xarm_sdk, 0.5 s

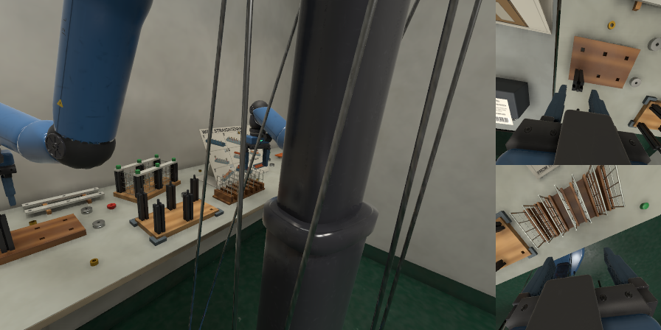R 406 -271 164, 0 0 -100, 0 -100 0, 94. L 430 488 152, 0 0 -100, 25 -97 0, 45. Base. Camera -306 280 439, 77 -56 -30, -57 -82 7
right.set_servo_cartesian([405.6, -271.4, 163.7, -180.0, 0.0, 0.0])
right.set_gripper_position(850)
left.set_servo_cartesian([430.0, 487.9, 151.8, -179.8, -0.1, 14.7])
left.set_gripper_position(402)
base.move(0.0, 0.0, 0.0)

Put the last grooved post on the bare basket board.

right.set_servo_cartesian([405.7, -271.1, 163.7, -180.0, 0.0, 0.0])
left.set_servo_cartesian([430.2, 488.0, 118.9, -179.8, 0.0, 15.2])
base.move(0.0, -0.2, 0.0)
